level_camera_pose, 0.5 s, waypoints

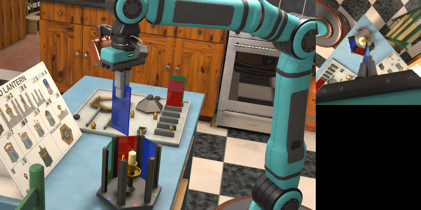R -59 398 988, 0 100 1, -69 1 -73, 4. Camera 731, 3 39 92, 100 -8 0
R485599497500600501431501427004

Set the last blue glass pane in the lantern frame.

R483610489500600500429500430000
